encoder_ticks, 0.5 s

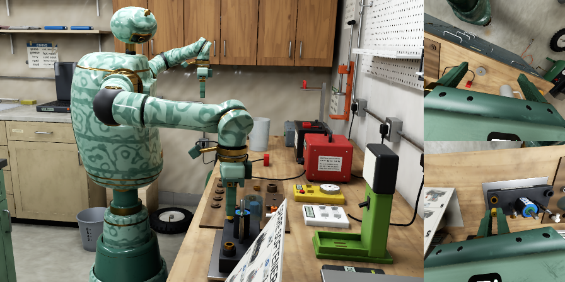R joints 93 88 -93 77 124 -104 22, 359 -636 167, 0 0 -100, 0 100 0, 12. L joints 135 79 -107 130 157 -129 98, 309 340 310, 0 0 -100, 0 100 0, 110. Torso joints 415. Base. Camera 276 -1489 542, 4 97 -24, 100 -4 1
3103,3054,994,2928,3457,860,2295,12,3579,2949,827,3525,3832,583,3164,110,415,0,0,2048

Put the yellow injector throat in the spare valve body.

3057,3046,970,2920,3426,955,2254,8,3579,2948,827,3525,3832,583,3164,110,415,0,0,2048
